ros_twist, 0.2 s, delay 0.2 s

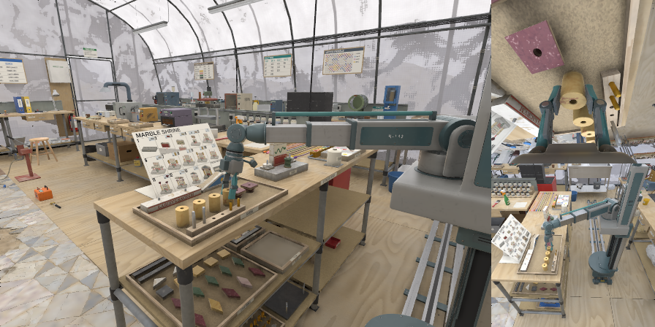R 648 432 918, 5 20 -98, -97 24 0, 40. Base. Camera -16 1086 1294, 64 -72 -27, -75 -66 0

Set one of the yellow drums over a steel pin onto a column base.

twist: {linear: {x: -0.001, y: -0.007, z: 0.080}, angular: {x: 0.00, y: 0.00, z: 0.00}}
gripper: {position: 0.031}
cmd_vel: {linear: {x: 0.000, y: 0.000}, angular: {z: 0.00}}
